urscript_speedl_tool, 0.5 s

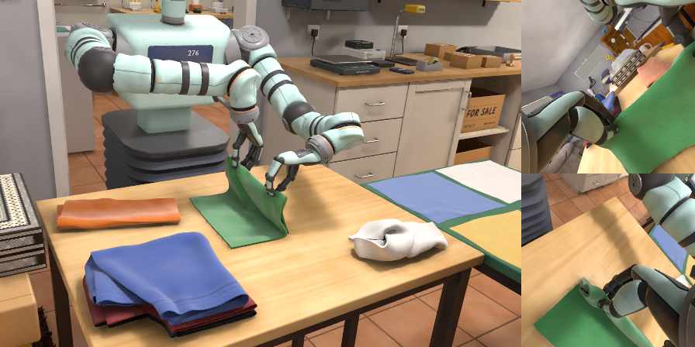R -28 418 1091, -39 90 -21, 79 44 43, 2, tips 12 34 103, 18 48 104, 4 49 104. L 54 419 950, -37 90 -24, 75 44 49, 2, tips 14 -34 103, 17 -48 104, 3 -49 104. Base. Camera 1311, 2 37 93, 100 -6 0

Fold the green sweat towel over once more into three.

speedl(in_tool([0.002, 0.043, 0.001, 0.11, 0.00, 0.00]), a=5) # right
rq_move(255) # right
set_thumb([0.000, 0.000, 0.000]) # right
set_index([0.000, 0.000, 0.000]) # right
set_middle([0.000, 0.000, 0.000]) # right
speedl(in_tool([-0.002, 0.044, -0.001, 0.12, 0.00, 0.00]), a=5) # left
rq_move(254) # left
set_thumb([0.000, 0.000, 0.000]) # left
set_index([0.000, 0.000, 0.000]) # left
set_middle([0.000, 0.000, 0.000]) # left
set_base([0.000, 0.000, 0.000])
